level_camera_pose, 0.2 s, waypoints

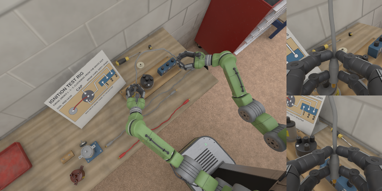R 193 889 510, -89 39 22, 16 -19 97, 3, tips 18 -9 146, 18 10 146, -18 13 146, -18 -13 146. L -60 881 336, -4 39 92, 98 19 -3, 3, tips 18 9 147, 18 -10 147, -18 -13 145, -18 12 145. Base. Camera 1099, -2 95 32, 100 2 0
R548722378411539522516481597003t500500500i500500500m500500500r500500500 L485720334496539592598519497003t500500500i500500500m500500500r500500500 B500500500

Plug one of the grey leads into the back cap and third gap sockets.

R548722385408527528525485596000t500529481i500460472m500459472r500540473 L490720346490525596599515507000t500470481i500542470m500539475r500460474
